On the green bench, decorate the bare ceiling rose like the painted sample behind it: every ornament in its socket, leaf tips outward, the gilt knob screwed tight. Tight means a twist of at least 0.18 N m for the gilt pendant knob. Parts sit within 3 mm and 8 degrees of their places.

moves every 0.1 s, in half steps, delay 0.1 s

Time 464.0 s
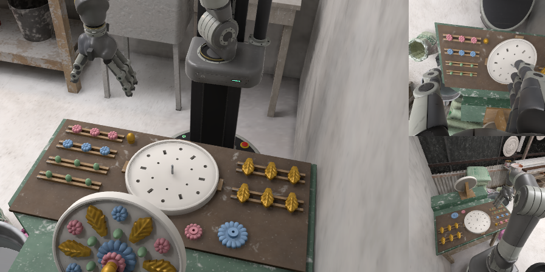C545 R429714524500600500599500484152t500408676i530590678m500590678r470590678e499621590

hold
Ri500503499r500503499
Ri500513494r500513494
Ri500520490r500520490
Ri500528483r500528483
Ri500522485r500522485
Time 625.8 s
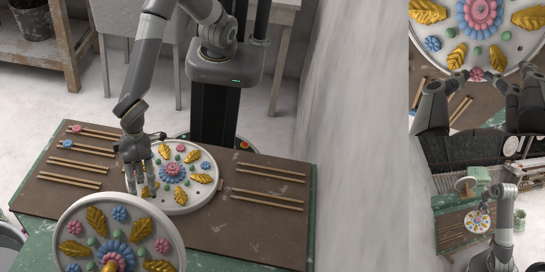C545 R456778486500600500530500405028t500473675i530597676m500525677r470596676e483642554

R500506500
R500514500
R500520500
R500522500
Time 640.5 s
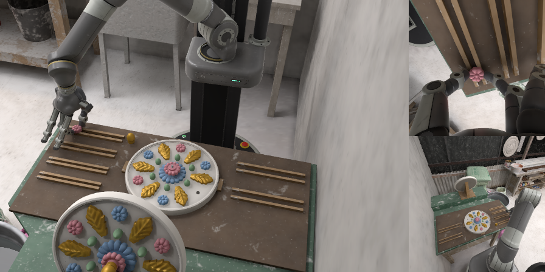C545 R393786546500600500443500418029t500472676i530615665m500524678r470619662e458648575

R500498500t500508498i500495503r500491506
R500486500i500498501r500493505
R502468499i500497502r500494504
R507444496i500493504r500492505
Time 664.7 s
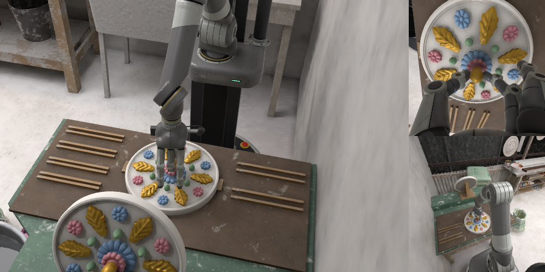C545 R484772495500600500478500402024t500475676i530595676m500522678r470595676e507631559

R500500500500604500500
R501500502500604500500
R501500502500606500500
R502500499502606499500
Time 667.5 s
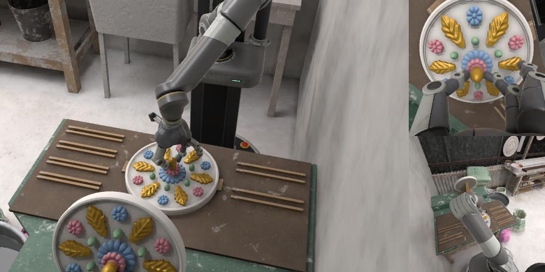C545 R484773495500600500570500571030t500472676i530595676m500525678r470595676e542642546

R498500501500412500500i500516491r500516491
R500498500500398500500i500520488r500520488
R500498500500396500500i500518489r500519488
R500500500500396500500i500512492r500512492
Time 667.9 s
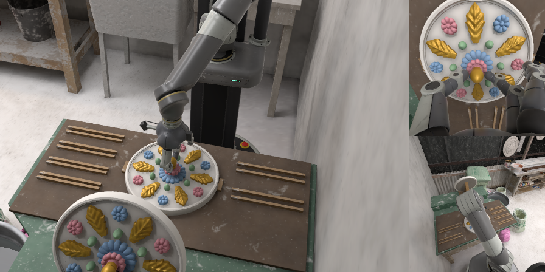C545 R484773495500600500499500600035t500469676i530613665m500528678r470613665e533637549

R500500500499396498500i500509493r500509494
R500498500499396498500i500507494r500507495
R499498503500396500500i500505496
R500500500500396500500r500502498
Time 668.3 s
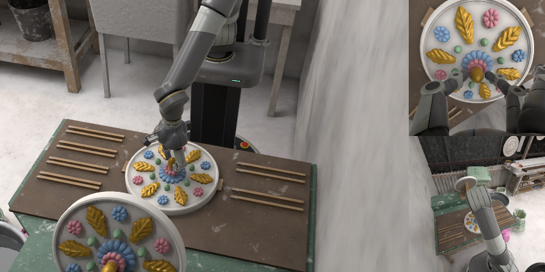C545 R484773495500600500433500575035t500469676i530622659m500528678r470624658e525634552

R500500500499396498500
R500500500499396498500r500502498
R498500501500396500500r500503497
R500500500500396500500
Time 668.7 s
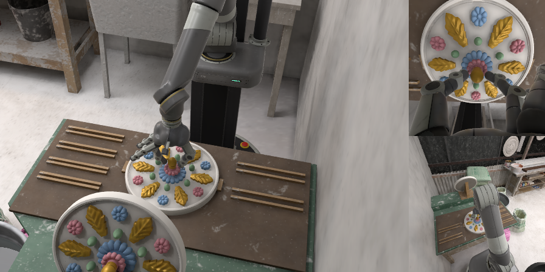C545 R484773495500600500400500502035t500469676i530624657m500528678r470622659e517632555

R500498500500396500500
R498498501500396500500
R500500500499396498500
R500502500499396498500
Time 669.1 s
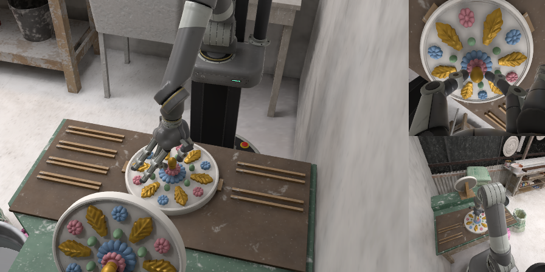C545 R484772495500600500431500428035t500469676i530624657m500528678r470622659e510631557

R500500500500396500500
R500500500500396500500
R500500500500396500500
R500500500500396500500
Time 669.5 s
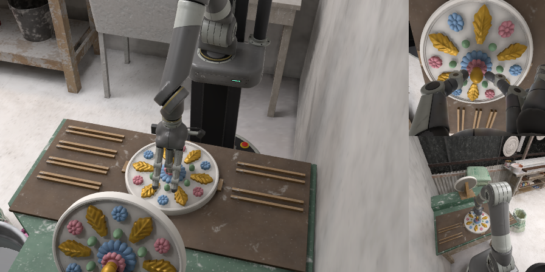C545 R484773495500600500506500400035t500469676i530624657m500528678r470622659e504631559

R500500500500396500500
R500500500500396500500
R500500500500396500500
R500500500500396500500
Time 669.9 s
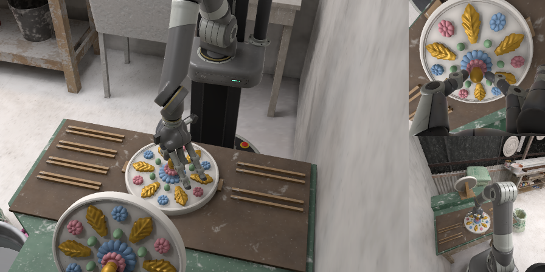C545 R484773495500600500583500445035t500469676i530624657m500528678r470622659e498632561

R500500500500396500500
R500500500500396500500
R500500500500396500500
R500500500500396500500
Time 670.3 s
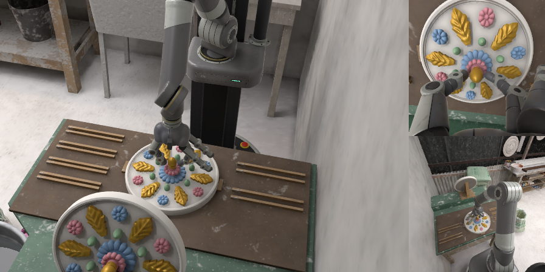C545 R484773495500600500599500513035t500469676i530624657m500528678r470622659e492633563

R500500500500396500500
R500500500500398500500
R500500500500406500500
R500500500500432500500
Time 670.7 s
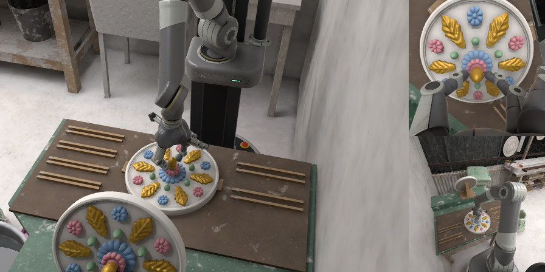C545 R484773495500600500559500581035t500469676i530624657m500528678r470622659e485634565

R500500500500460500500
R500500500500482500500
hold
hold
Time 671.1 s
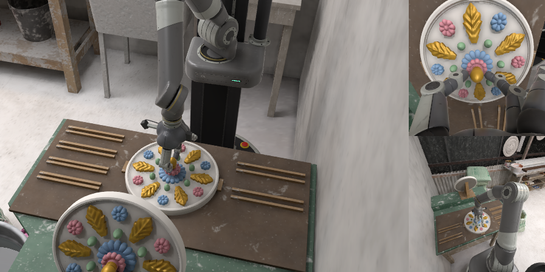C545 R484773495500600500534500594035t500469676i530624657m500528678r470622659e484635566

Rt500504500m500495500r500503498
Rt500505500
Rt500505500m500495500
Rt500505500m500495500
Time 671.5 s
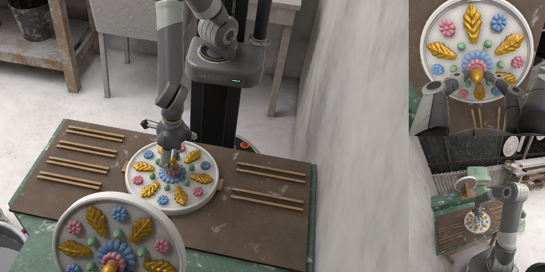C545 R484773495500600500535500594027t500474676i530624657m500524679r470624657e484635566

Rt500502500m500499500
Rt500503499i500499501m500494498r500499501
Rt500507498i500494505m500488496r500494505
Rt500510496i500493506m500484494r500493506
Ri500492506r500492506
Rt500510497i500492506m500484495r500492506
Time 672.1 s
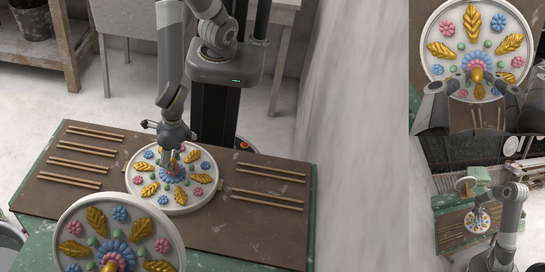C545 R484773495500600500535500594024t500475676i530618663m500522678r470618662e484635566

R500498500500502500500i500492506r500492506
R500498500500512500500i500492505r500492505
R500500500500530500500i500492505r500492505
R500500500500560500500i500492505r500492505
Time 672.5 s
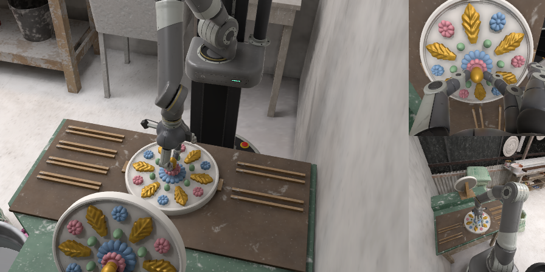C545 R484773495500600500542500591024t500475676i530609669m500522678r470609668e485635565

R500500500500588500500i500492505r500492505
R500500500500602500500i500492504r500492505
R500500500500604500500r500493504
R500500500500604500500
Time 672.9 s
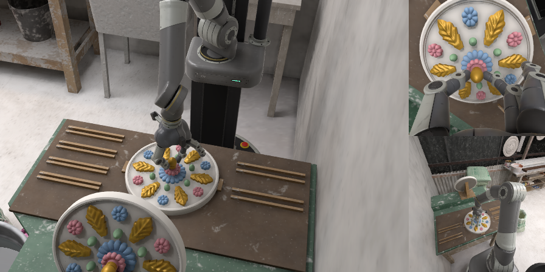C545 R484773495500600500590500543024t500475676i530599674m500522678r470600674e490633564

R500500500500606500500i500496501
R500500500501606502500
R500500500501604502500
R500500500500604500500
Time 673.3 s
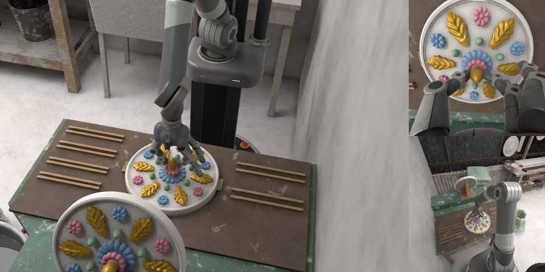C545 R484773495500600500593500463024t500475676i530594676m500522678r470597676e497632561

R500500500500604500500
R500500500500604500500
R500500500500604500500
R500500500500604500500
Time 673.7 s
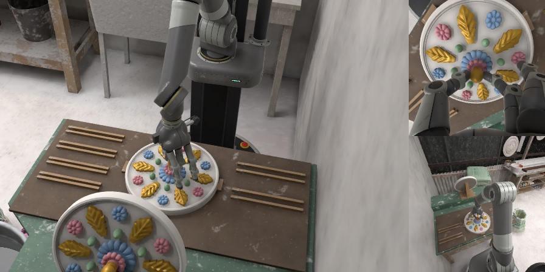C545 R484773495500600500536500407024t500475676i530594676m500522678r470597676e503631560

R500500500500604500500
R500500500500604500500
R500500500500604500500
R500500500500604500500
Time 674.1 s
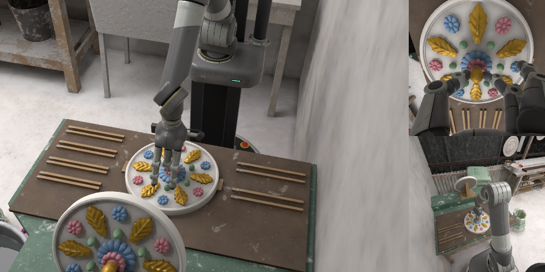C545 R484773495500600500448500415024t500475676i530594676m500522678r470597676e509631558

R500500500500604500500
R500500500500606500500
R500500500500606500500
R501500502502604499500
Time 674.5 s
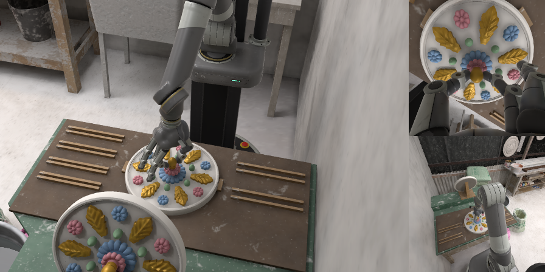C545 R484773495500600500402500481024t500475676i530594676m500522678r470597676e515632555

R502500499502604499500
R502500499500604500500
R502500499501604502500
R502500499501604502500
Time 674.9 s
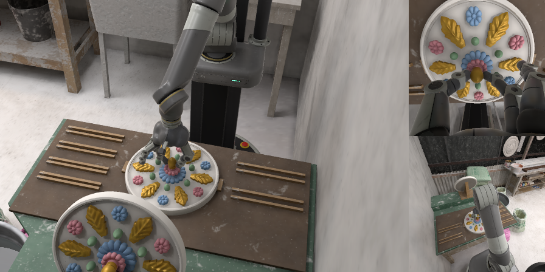C545 R484773495500600500413500550024t500475676i530594676m500522678r470597676e523634553

R500500500500604500500
R500500500500604500500
R500500500500604500500
R502500499500606500500
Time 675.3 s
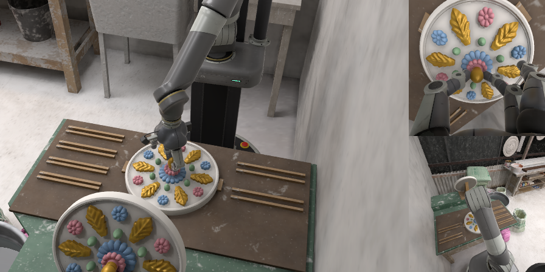C545 R484773495500600500488500599024t500475676i530594676m500522678r470597676e531636549

R502500499500604500500
R502500499500602500500
R500500500500596500500
R500500500501570502500
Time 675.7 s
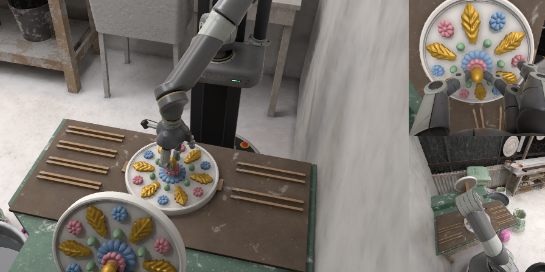C545 R484773495500600500555500584024t500475676i530594676m500522678r470597676e541641546

R502500499501540502500
R500500500500518500500
R500500500
hold
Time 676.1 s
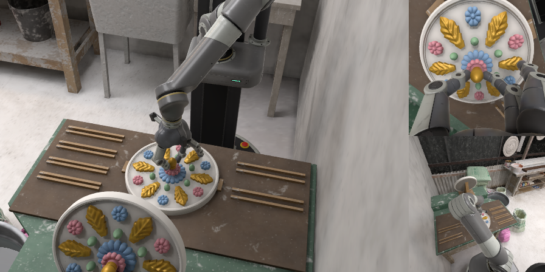C545 R484773495500600500576500565024t500475676i530594676m500522678r470597676e545643544

hold
R500500500500498500500t500505498m500492497
Rt500501500m500499500
R500500500500498500500t500498500m500501500
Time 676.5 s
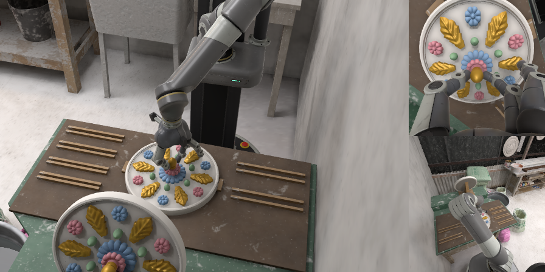C545 R484773495500600500576500565025t500475676i530594676m500523678r470597676e544643545

R500500500500496500500t500497500m500503500
R500500500500488500500t500496500m500504500
R500500500500472500500t500495500i500509496m500506500r500508496
R500500500500440500500t500497500i500519490m500504500r500516491
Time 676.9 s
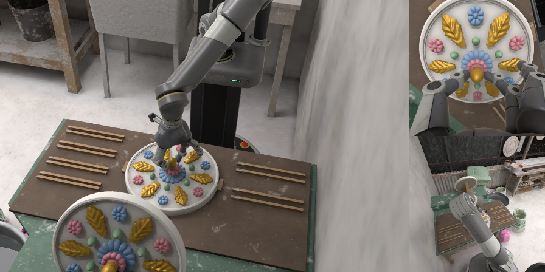C545 R484773495500600500562500578035t500470676i530599674m500528679r470601674e543642545

R501500502500412500500i500518490r500520487
R498500501500400500500i500516489r500517488
R498500501500396500500i500513491r500512490
R500498500500396500500i500510493r500508493
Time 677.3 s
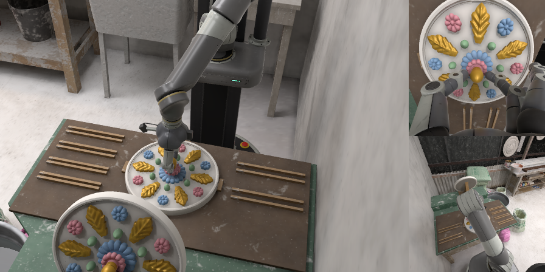C545 R484773495500600500499500600037t500469676i530618662m500529679r470621661e534637549

R500498500499396498500i500506495
R500500500499396498500r500505496
R500500500500396500500i500502498
R500498500500396500500
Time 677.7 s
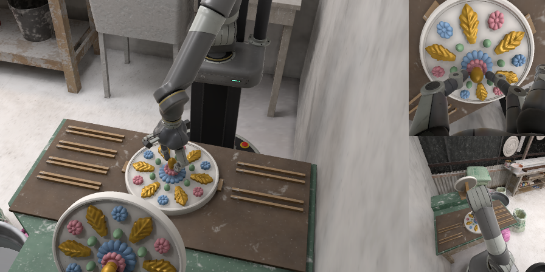C545 R484773495500600500426500567037t500469676i530624658m500529679r470623658e525634552

R500500500500396500500
R498500501499396498500
R498500501499398498500
R500500500500398500500
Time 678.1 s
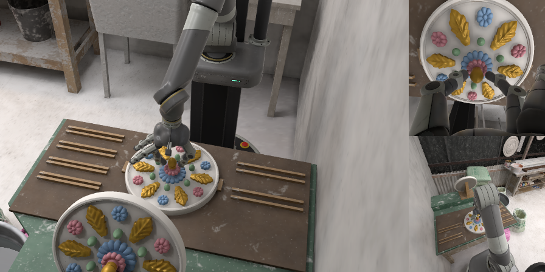C545 R484773495500600500400500492037t500469676i530625657m500529679r470625657e517632555

R502500499500396500500
R500498500500396500500
R498498501500396500500
R500500500500396500500
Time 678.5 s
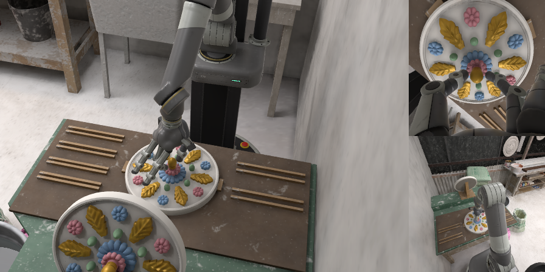C545 R484773495500600500438500421037t500469676i530625657m500529679r470625657e511632557

R500502500500396500500
R500500500502396499500
R500500500502396499500
R500500500500396500500
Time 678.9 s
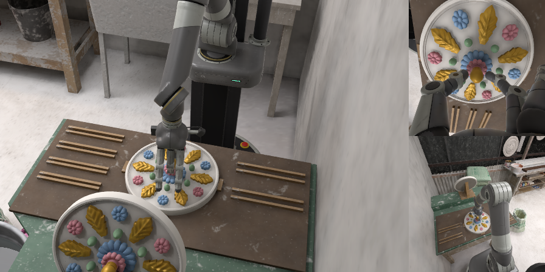C545 R484773494500600500526500403037t500469676i530625657m500529679r470625657e504632559

R500500500500396500500
R500500500500396500500
R500500500499396498500
R500500500500396500500
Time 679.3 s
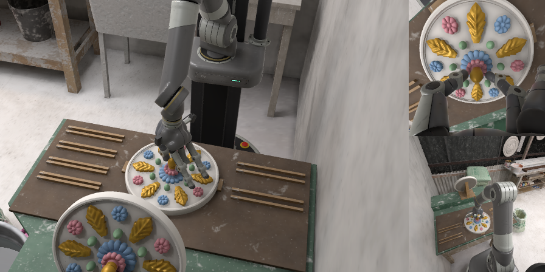C545 R484773494500600500583500444037t500469676i530625657m500529679r470625657e498632561

R498500501500396500500
R500500500500396500500
R500500500500396500500
R501500502500396500500
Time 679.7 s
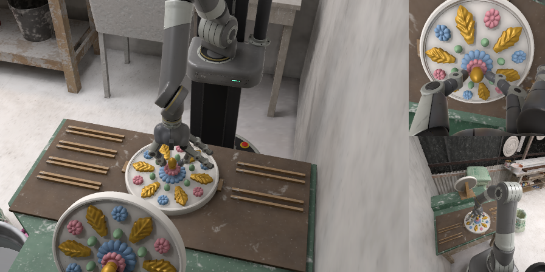C545 R484773495500600500597500523037t500469676i530625657m500529679r470625657e492633563

R500500500500396500500
R500500500500398500500
R500500500500404500500
R500500500500430500500
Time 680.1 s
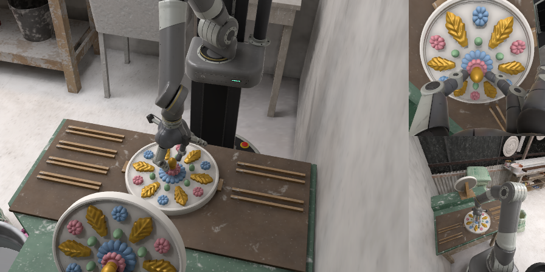C545 R484773495500600500546500589037t500469676i530625657m500529679r470625657e485634565

R500500500500460500500
R500500500500484500500
R500500500500496500500
hold
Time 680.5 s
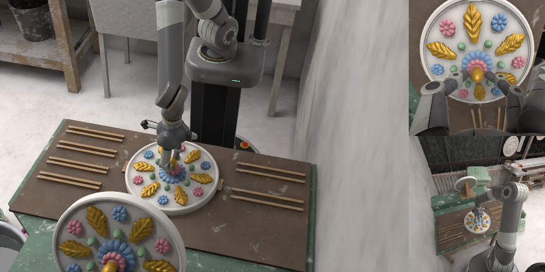C545 R484773495500600500534500594037t500469676i530625657m500529679r470625657e484635566

hold
Rt500506500m500494500
hold
Rt500506500m500494500
Rt500506500m500493500
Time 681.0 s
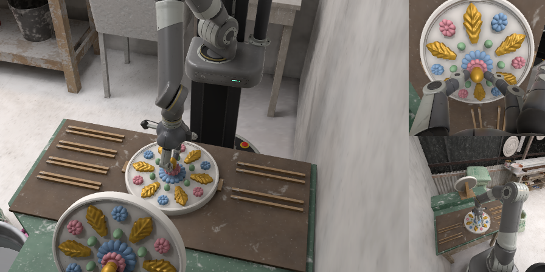C545 R484773495500600500535500594027t500474676i530625657m500524679r470625657e484635566

Rt500504499m500493498r500499500
Rt500512495i500494505m500480492r500496503
Rt500520491i500493506m500469485r500493506
Rt500523490i500493506m500465483r500492506
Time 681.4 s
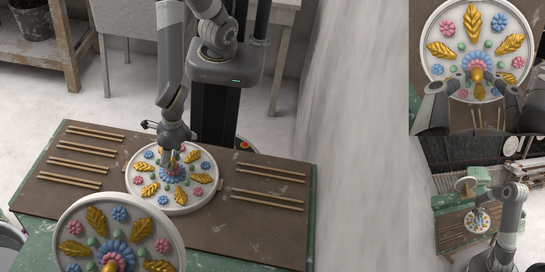C545 R484773495500600500535500594023t500476676i530621660m500522678r470621660e484635566

Rt500523490i500492506m500465483r500492506
Ri500492506r500492506
R501498502500508500500i500492506r500492505
R501498502500522500500i500492505r500492505
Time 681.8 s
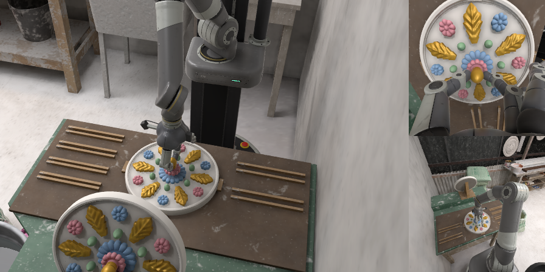C545 R484773495500600500537500593022t500476676i530612667m500522678r470611667e484635565

R500498500500546500500i500492505r500492505
R500498500500578500500i500492505r500492505
R500498500500600500500i500492504r500492505
R500498500500608500500r500491504
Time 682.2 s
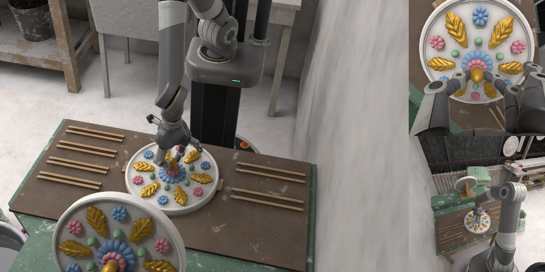C545 R484773495500600500586500550022t500476675i530600674m500522678r470600674e488634564

R500498500500610500500
R500498500500610500500i500496502r500496502
R502498499500608500500
R502498499500608500500
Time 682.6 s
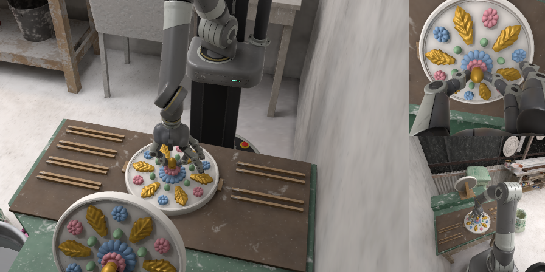C545 R484773495501600500597499478022t500476675i530596676m500522678r470596676e495632562

R500498500501608502500
R500498500501608502500
R500498500500610500500
R500498500500610500500
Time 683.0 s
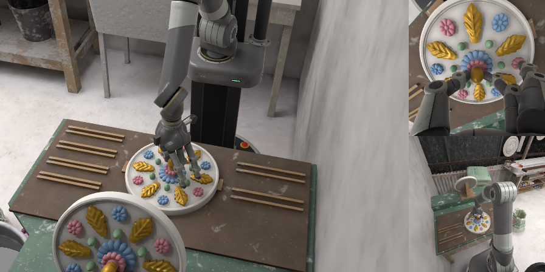C545 R484773495500600500547500412022t500476675i530595676m500522678r470595676e501632560

R502498499500608500500
R500498500500608500500
R500498500500610500500
R500498500501610502500
